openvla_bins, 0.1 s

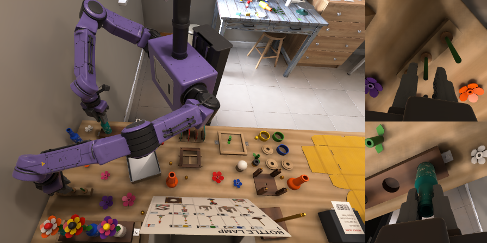R -381 -10 838, -6 58 81, -97 -23 10, 21. L -459 257 698, -5 58 81, -51 -72 47, 24. Base. Camera 833, 5 -58 -81

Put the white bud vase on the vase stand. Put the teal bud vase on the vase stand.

128 129 129 128 128 128 40 128 129 129 128 128 128 66 128 128 128
